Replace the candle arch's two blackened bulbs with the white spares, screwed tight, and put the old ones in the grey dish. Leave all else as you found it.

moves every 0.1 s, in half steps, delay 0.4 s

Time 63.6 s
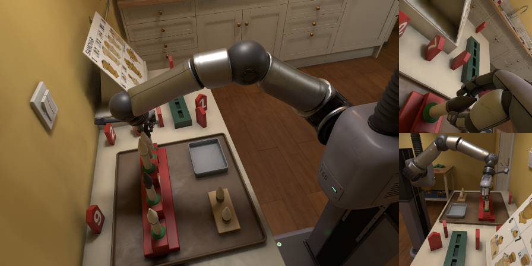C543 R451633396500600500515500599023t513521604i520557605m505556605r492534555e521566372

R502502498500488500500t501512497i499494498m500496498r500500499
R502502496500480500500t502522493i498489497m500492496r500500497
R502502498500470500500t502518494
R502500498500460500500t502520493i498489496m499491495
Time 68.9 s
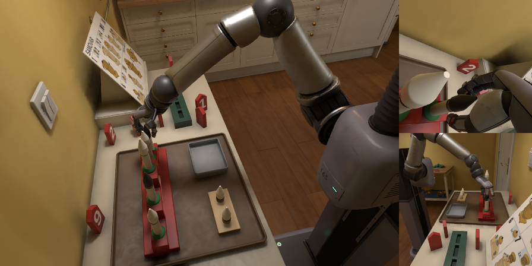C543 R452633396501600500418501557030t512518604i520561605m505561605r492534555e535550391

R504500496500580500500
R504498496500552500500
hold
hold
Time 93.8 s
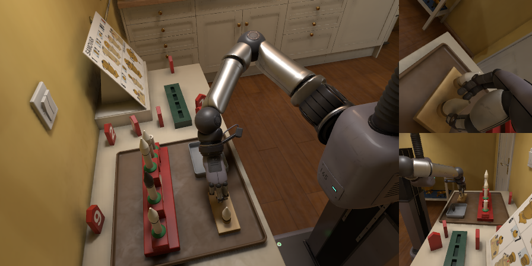C543 R505652353500600500512500401030t513518604i520561605m506561605r492534556e535587437

hold
Rt500504500i500496500m500497500
R502500498t500505500i500495500m500496500
Ri500495500
R502500498502498500500t500504500i500495500m500496500
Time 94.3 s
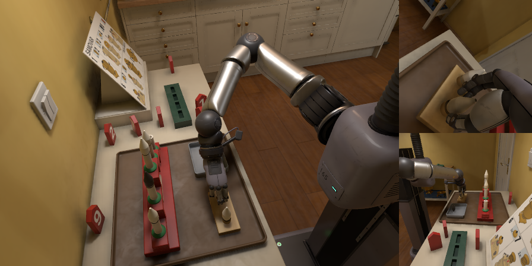C543 R505654353500600500512500401031t513518604i520561605m506561605r492534556e534589437

Rt500504500i500495500m500496500
Ri500495500m500496500
R502498498500496500500t500499500i499500500m500496501
Rt500503499i499498499m499500500
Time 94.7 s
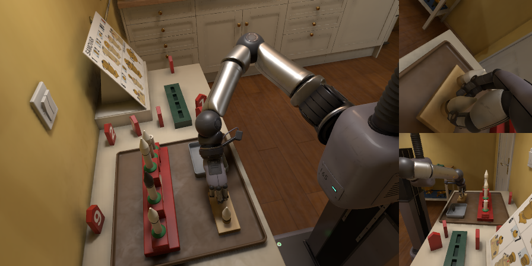C543 R505654353500600500512500401022t513522604i520556605m506557605r492534556e534589437

R502492500t501509498i499496499m499498499r500500498
R500484500t501515496i499493498m499497498
R496466504t501511497i499494498r500500497
R490450512i499493498m500496498
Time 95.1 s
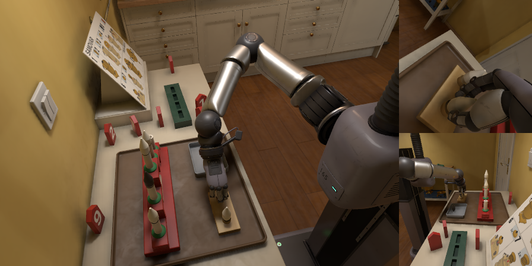C543 R505654353500600500513500401019t512522605i520554606m506554606r492534556e534588437

R476436530m500495498r500500498
R460426550500498500500t501511497r500500498
R443420567r500500498
R431418581r500500498
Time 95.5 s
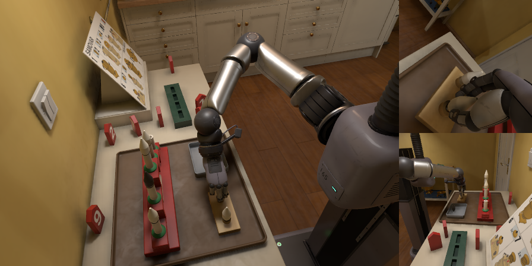C543 R505651353500600500514500401016t512525604i520553605m505554605r492534553e534588437

R423420591t501512497i499493498r500500498
R417422595t501514496i499492498m500494498r500500498
R411428597r500501498
R403436595r500501498
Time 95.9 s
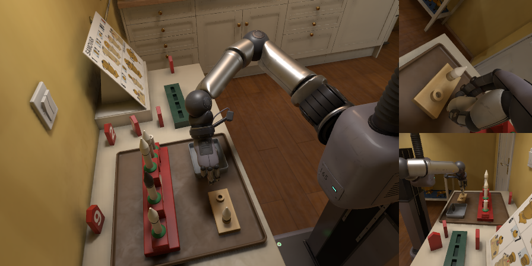C543 R499640361500600500514500401016t512525604i520553605m505554605r492534551e538588440

R395450593502498500500
R387464589
R383482581t502514496r500501499
R381498571
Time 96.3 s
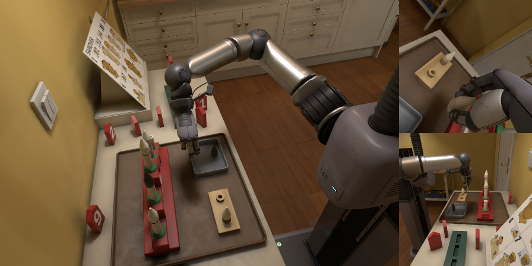C543 R486629375500600500515500401016t512525604i520553606m505554605r492534549e540588441

R394514555
R408522539
R432524525
R454518514500498502500
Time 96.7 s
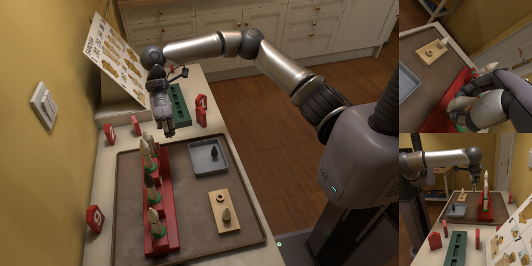C543 R469624389501600500516500401016t512525604i520553606m505554605r492535547e533584435

R474512508
hold
hold
hold
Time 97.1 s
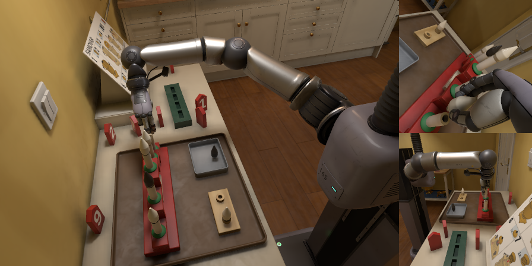C543 R455627396501600500516500401016t512525604i520553606m505554605r492536547e522586424

R502498498
hold
hold
hold
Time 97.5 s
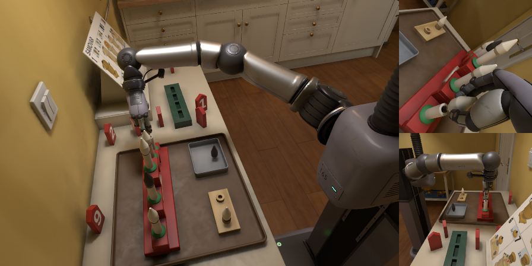C543 R452628396500600500517500401016t512525604i520553606m505554605r492536547e519587420

hold
R504496498
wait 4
R502502498
R502506498
R504512498
R504516500
R504518500
R502516498
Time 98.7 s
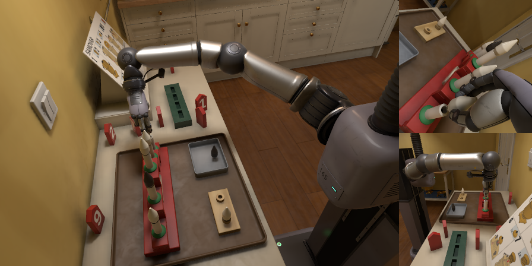C543 R452628396500600500516500401016t512525604i520553606m505554605r492536547e519587420

R502514498
R502510498
R502506498
Rt502512497m500495498
